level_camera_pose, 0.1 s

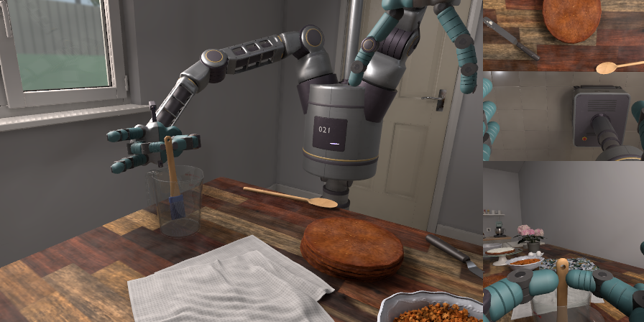R -179 205 793, 39 -18 -90, -92 3 -40, 9, tips 0 -22 208, 37 124 232, 0 15 212, -37 125 232. L 379 32 771, 0 100 0, -81 0 59, 202, tips 0 120 232, 37 -117 234, 0 -117 234, -37 -117 234. Camera 1251, 0 29 96, 100 -1 0
R455551448539482410408503460009t500500500i500500500m500500500r500500500 L595508443500600500419500559202t500500500i500500500m500500500r500500500

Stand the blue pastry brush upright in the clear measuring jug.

R455554448538483409408503461000t500504498i500501500m500494497
